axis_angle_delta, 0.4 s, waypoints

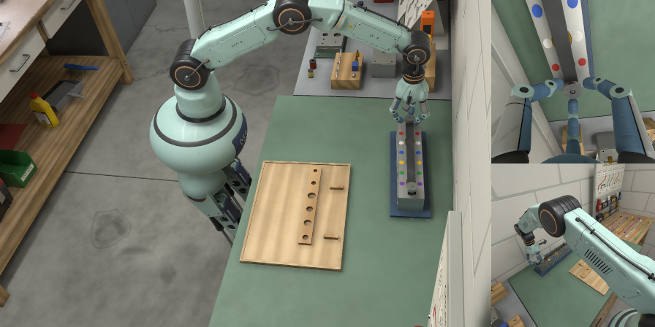R 642 23 109, -1 -1 -100, -78 63 0, 37, tips 0 -26 146, 23 13 147, -23 13 146. Base. Camera 614 -1221 1270, -27 63 -72, 96 23 -16

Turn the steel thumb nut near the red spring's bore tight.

position: 0.0 0.0 0.0; rotation: 0.02 -0.01 1.00 31.0; thumb: 0.0 0.0 0.0; index: 0.0 0.0 0.0; middle: 0.0 0.0 0.0
base: 0.0 0.0 0.0
